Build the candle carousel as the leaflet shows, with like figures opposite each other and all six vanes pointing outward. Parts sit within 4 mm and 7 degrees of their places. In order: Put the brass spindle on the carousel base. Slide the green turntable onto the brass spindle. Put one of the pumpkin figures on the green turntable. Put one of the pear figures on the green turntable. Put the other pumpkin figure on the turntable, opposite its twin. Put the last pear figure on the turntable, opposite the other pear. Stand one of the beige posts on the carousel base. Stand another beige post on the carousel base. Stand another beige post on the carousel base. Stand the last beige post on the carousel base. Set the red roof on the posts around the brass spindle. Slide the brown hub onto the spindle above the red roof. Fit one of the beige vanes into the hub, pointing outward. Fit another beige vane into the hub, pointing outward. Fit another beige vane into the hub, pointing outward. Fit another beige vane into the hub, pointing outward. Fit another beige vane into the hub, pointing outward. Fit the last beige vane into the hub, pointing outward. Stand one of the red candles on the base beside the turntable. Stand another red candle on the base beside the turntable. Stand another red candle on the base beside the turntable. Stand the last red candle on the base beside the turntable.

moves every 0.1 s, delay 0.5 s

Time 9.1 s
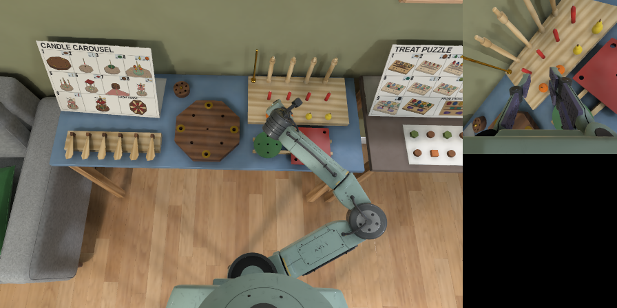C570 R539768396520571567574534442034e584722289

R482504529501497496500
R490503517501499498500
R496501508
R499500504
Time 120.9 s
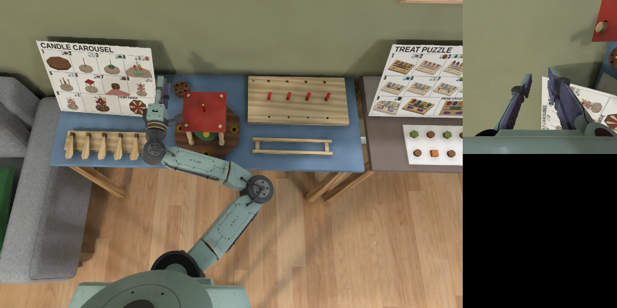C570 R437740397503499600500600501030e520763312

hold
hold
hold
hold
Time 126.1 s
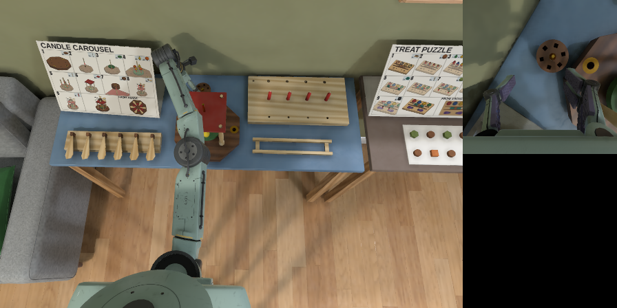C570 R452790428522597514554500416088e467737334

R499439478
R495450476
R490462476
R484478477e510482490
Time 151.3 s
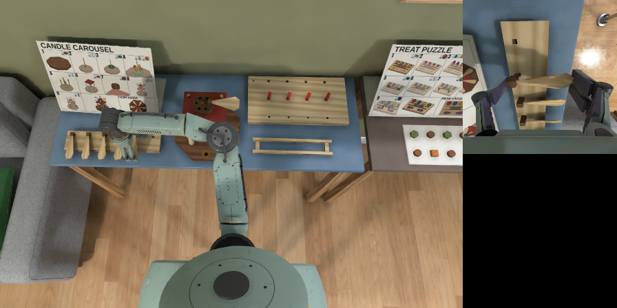C570 R403791363500600507496507400106e492727343

R535454514497541501500e519483492
R536453514498542501500e519477488
R537455513498541502500e521481488
R537457513499540502500e519489492
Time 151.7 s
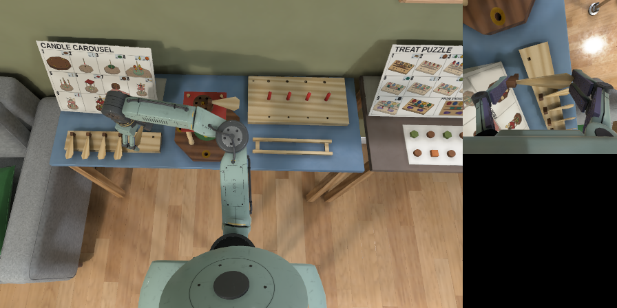C570 R414771369501600504458504409106e500719340

R541459515499540502500e520488490
R543463515499537501500e521484486
R543473513499527501500e521487487
R538484512500516500500e520493490
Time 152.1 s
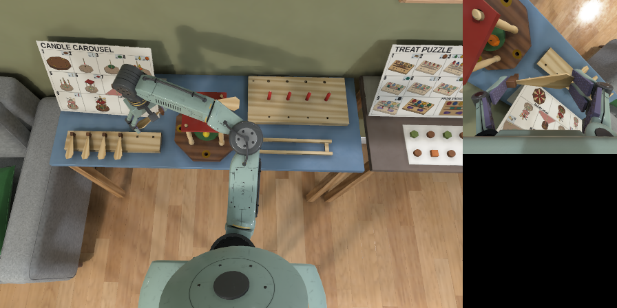C570 R429752375499600501414500449106e509711336

R528494509500508500500e516498494
R517499505e510500497
R508501502
hold
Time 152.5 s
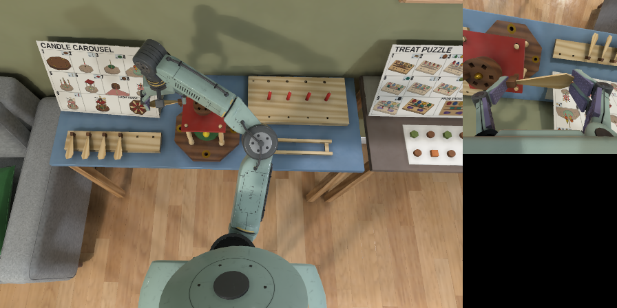C570 R446737381497600500400497497106e518706332

hold
hold
hold
hold
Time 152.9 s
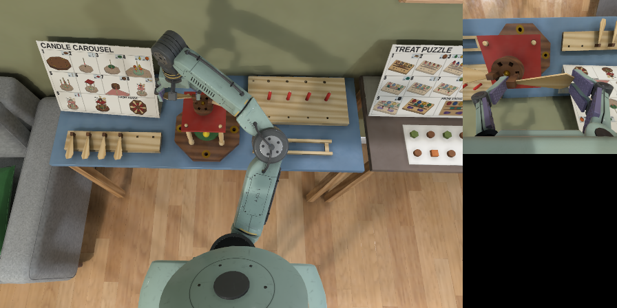C570 R455735384497600501400497504106e523705330

R500505501499501499500
R499508501499502499500
R499508501
R500505500
R500504500
R500505500
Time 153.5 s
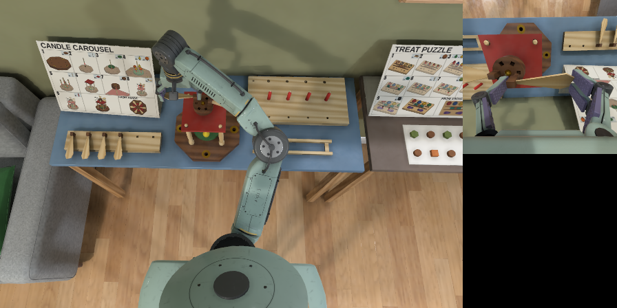C570 R455736384497600500400497504106e523706330

R500506500
R501506500
hold
R500501500
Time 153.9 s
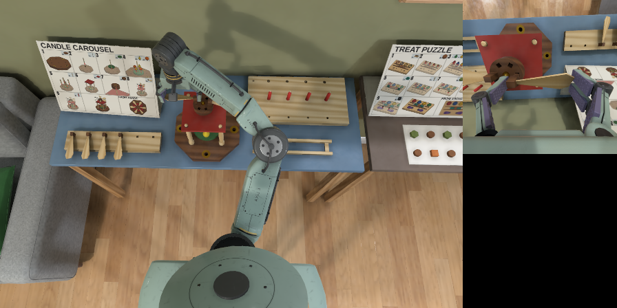C570 R455738384498600500400498506106e523707331

hold
hold
R500503499500499500500
R500505498500497500500
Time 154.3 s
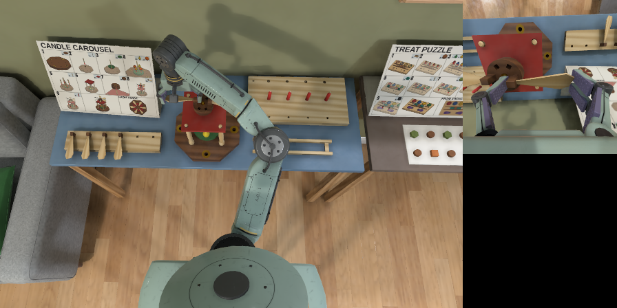C570 R455741384498600500400498506106e524708331

R500506498500497500500
R500504499499497500514
R500502499499498500508
hold
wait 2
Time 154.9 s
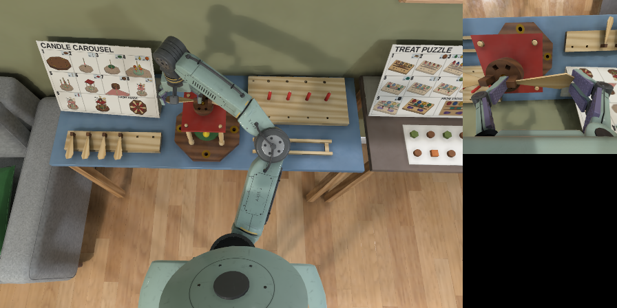C570 R455742383498600500400498503106e525709331

hold
R500495500
R500489500e497493497
R499484499e495490496
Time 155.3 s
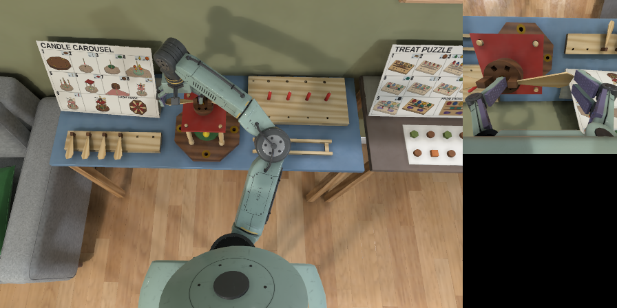C570 R455743383498600499400498501114e525709332

R496484497
R489489490
R480496483500498500506
R469503473501492500500
R459509466500485499500e485499504
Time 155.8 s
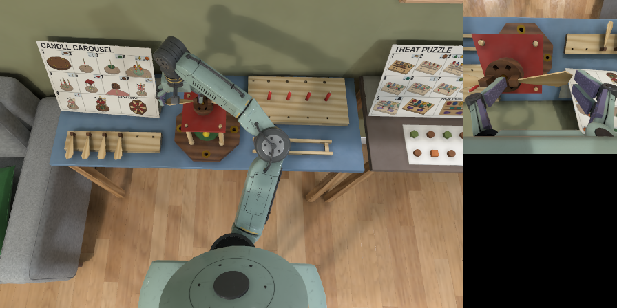C570 R455740383498600499400498501114e524707331

R453517467500475498500e477504508
R451524471500467498500e471511513
R452531480501463498500e468518516
R452536487501461499500e465521516
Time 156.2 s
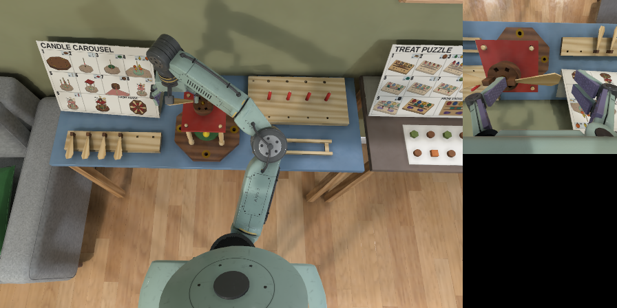C570 R449736378498600499400498499115e520705331

R453541494501461499500e464524515
R455542498501461499500e464526513
R457543501502462499500e466526510
R458544502502462500500e467527508
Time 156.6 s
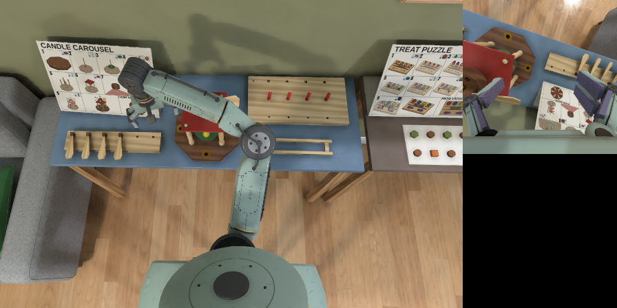C570 R430744364501600500408501461120e509709335

R459544502502465501500e469526506
R460543503502468501500e470524503
R465539503502477501500
R472532503502487501500
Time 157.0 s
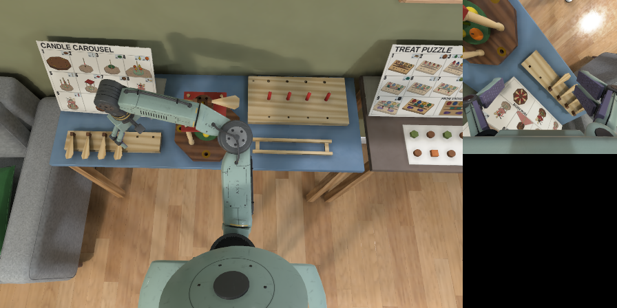C570 R410761362503600502444503417120e493719341

R480523503502494501500
R488514502501498500500
R495505502
R498502501500500501500
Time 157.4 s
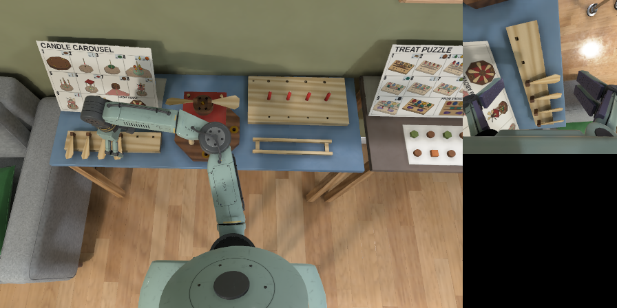C570 R393780362501600505490505401120e479730342

hold
hold
hold
R500505500
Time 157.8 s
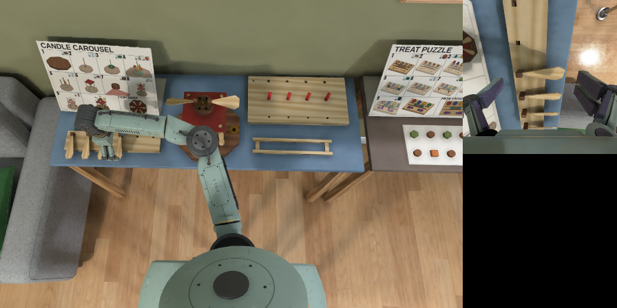C570 R386788362501600507499507400120e474734341

R500512500
R500518501
R500520502
R500518501
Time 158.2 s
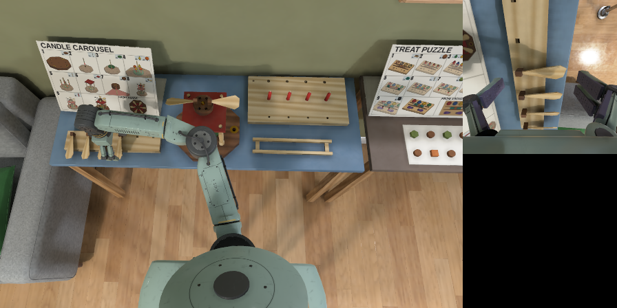C570 R385788363500600507499507400120e474734341

R500515501e500505501
R500509501e501500500
R500505500500500500477
R500502500
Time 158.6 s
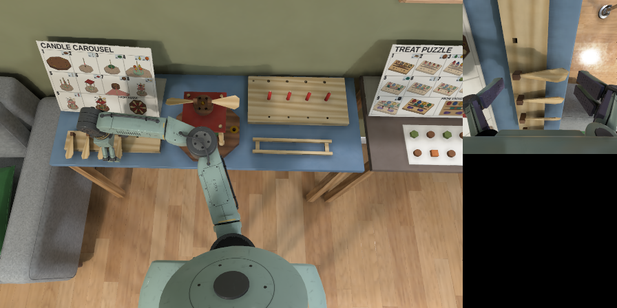C570 R385795363500600507499507400120e474738342

R500500500
hold
R500499501
hold
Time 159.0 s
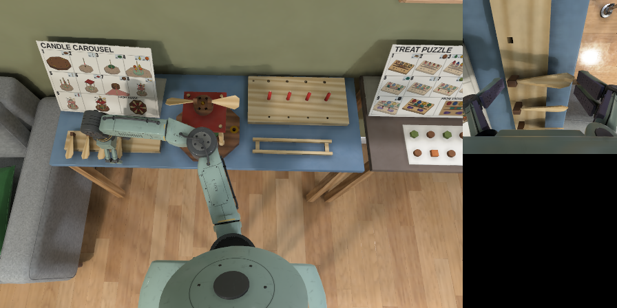C570 R385799363500600507499507400119e474739342

hold
hold
R500495500
R501490500
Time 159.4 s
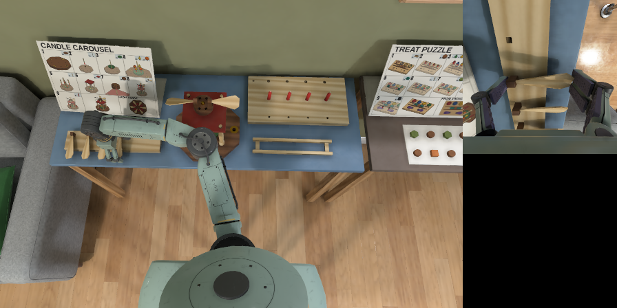C570 R385799363500600506499506400106e474739342

R502484500
R504479500500501500500
R512470501500505500500
R522462502500511500500e518478500
R530455503499522500500e523474499
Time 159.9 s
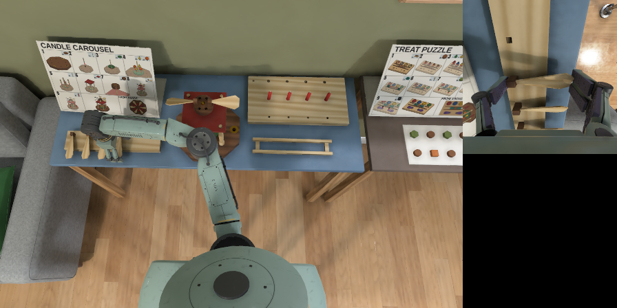C570 R385798363500600506499506400106e474738342

R534452503499534500500e524471497
R534454502499542500500e522471495
R531459502498546499500e519474493
R530461502498548500500e518476493
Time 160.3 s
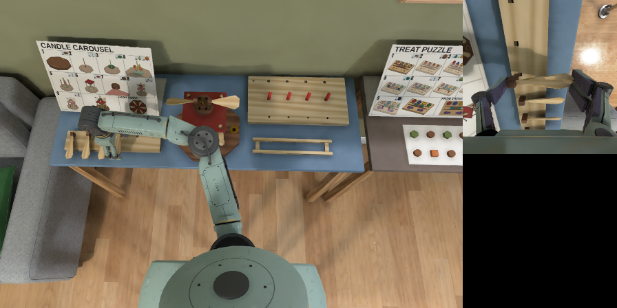C570 R389788364500600507494507400106e479732342

R530462503499548500500e519477492
R532463505499548500500e520477491
R532464506499549500500e520477489
R534465508499550500500e521478488
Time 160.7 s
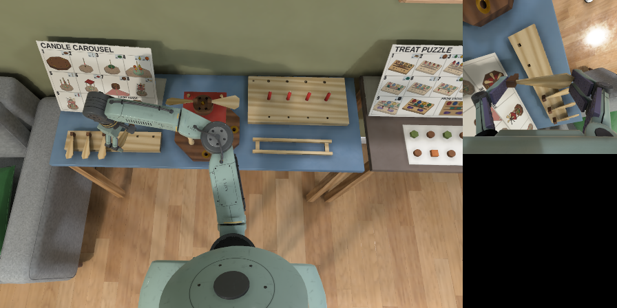C570 R403768365502600506446506416106e489720341

R535467510500549500500e521485490
R537469512500549501500e521491494
R538472514500550501500e521489492
R539475517500550500500e520488490
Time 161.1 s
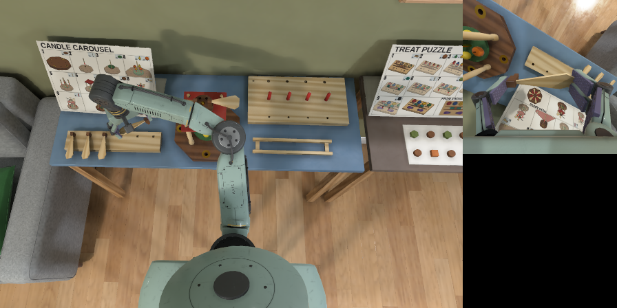C570 R416752367504600502404504472106e498710337

R540478519500550500500e518494493
R540482521500549500500
R542486523501550500500
R543488525501550500500
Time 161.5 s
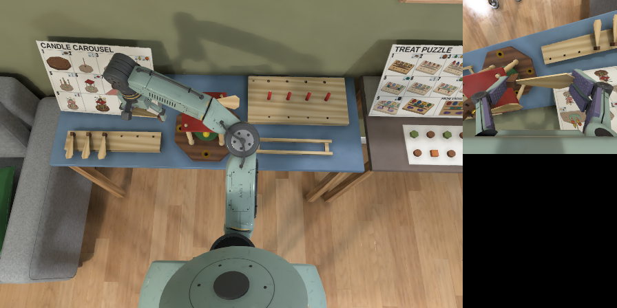C570 R431738372502600499410503543106e507705333

R544492526501549500500
R548498528501546500500e515496493
R549505527501540499500e516498494
R546513522501529499500e519503496
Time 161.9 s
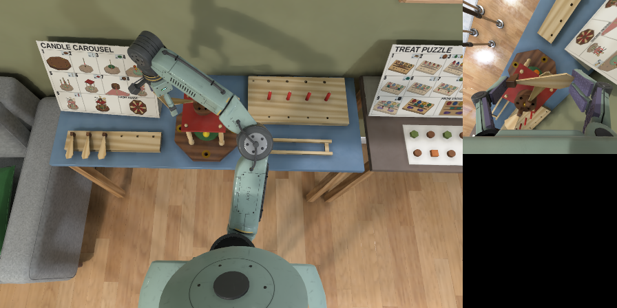C570 R448730380500600497462503592106e515702330

R536521515501517500500e522507497
R524521509500508500500
R513515504500503500500
R504508501
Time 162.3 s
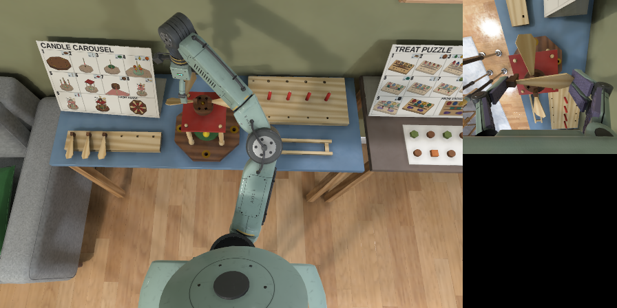C570 R467727392499600499530502596106e521701328

hold
R500500500
hold
hold
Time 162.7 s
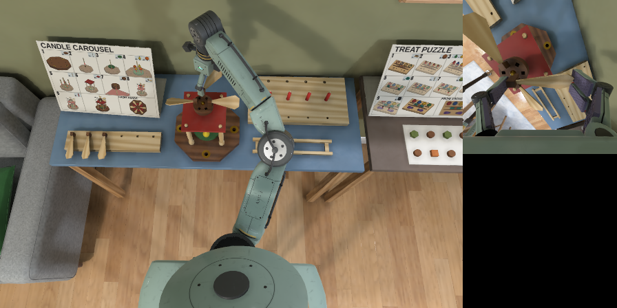C570 R480735398499600499551501586106e528704327

R501505499
R501509499501500499500
R501510500
R500507500
R500506500
R500506500
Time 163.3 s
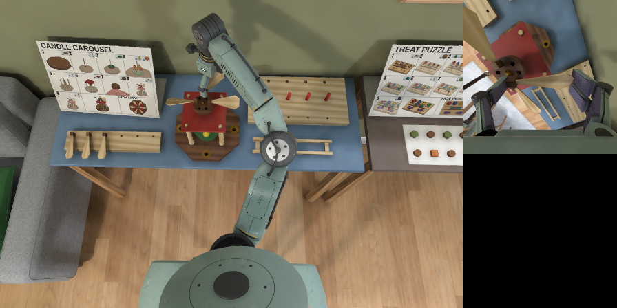C570 R481736398499600500551501586106e529704327

hold
hold
hold
R500500500
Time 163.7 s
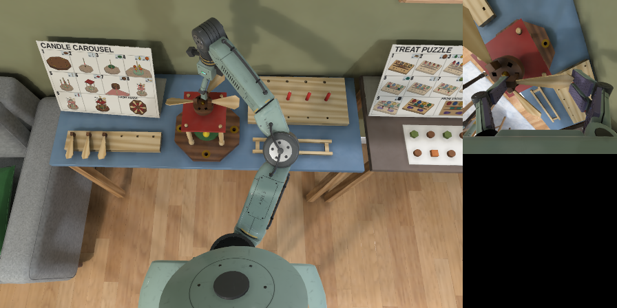C570 R481740398500600500551500586106e531705327

R500496501
R500491500501500500500
R499491500
R500494500
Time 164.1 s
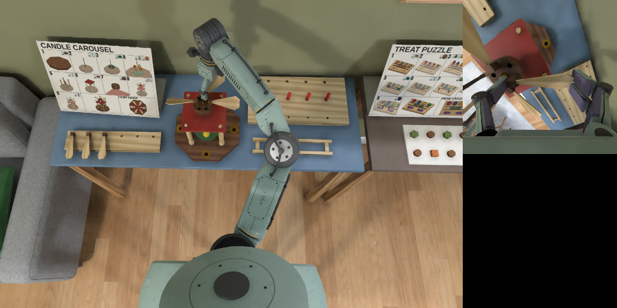C570 R481740398499600500551501586106e531705327

hold
R500499500
hold
hold
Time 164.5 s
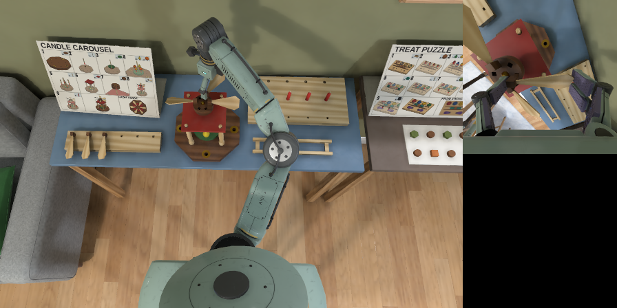C570 R481738398500600501551499586106e530704327

hold
hold
R501502500500502499500
R501503500500503499500
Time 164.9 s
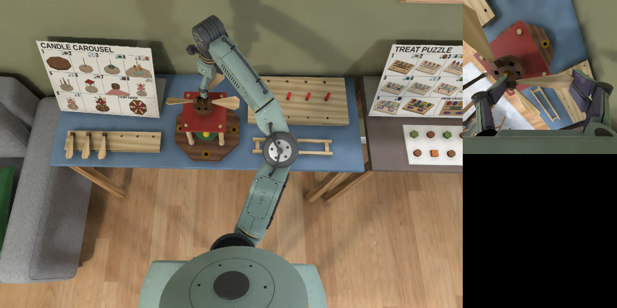C570 R481737398500600501551500586106e530704327

R501504500
R501504500
R500504500
R500505500
R500506500e501499499
R500506500
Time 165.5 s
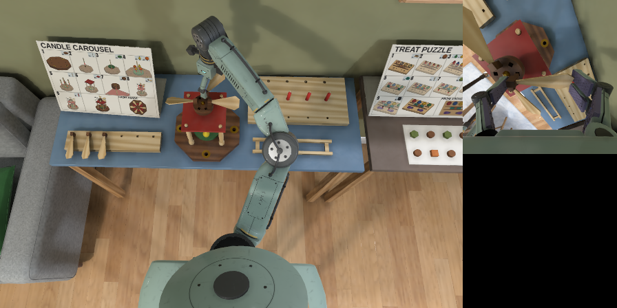C570 R481738398501600501553499585106e530704327

hold
R500501500
hold
hold
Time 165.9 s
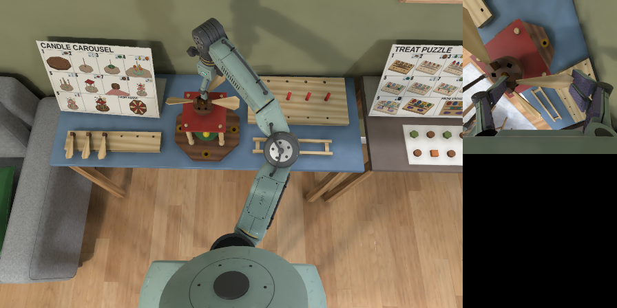C570 R482740398501600501553499585106e531705327

R499503501500499500500
R499506501500498500500
R499506501500498500500
R499504501500498500514
R499502500500498500508
hold
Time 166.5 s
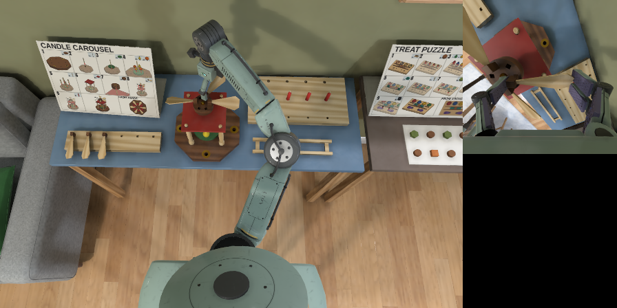C570 R482741398500600501553499585106e531705326

hold
hold
hold
R500494500
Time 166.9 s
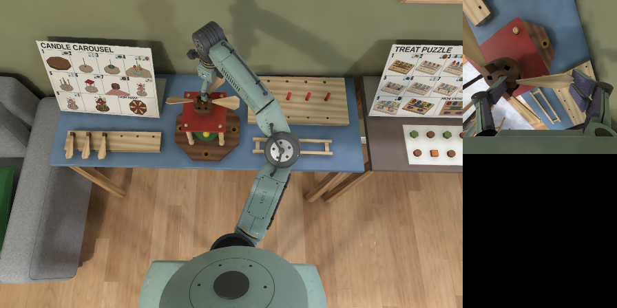C570 R481743398501600501550499586109e532706327

R499488500
R497483499
R493483497
R480487492500496500500
R467493486500490500500e487494502
